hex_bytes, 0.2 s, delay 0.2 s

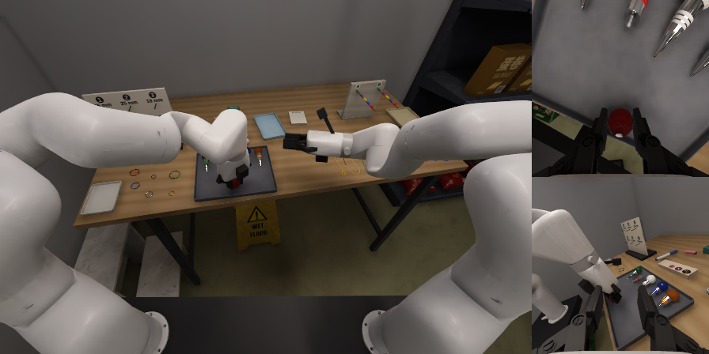R 80 462 559, -99 3 17, 17 34 92, 47. L -108 598 512, -9 99 11, 78 0 63, 33. Camera 644, 0 75 66, 100 0 0

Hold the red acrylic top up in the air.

80080080080080080078980E8BA6FD5C7688851FFF
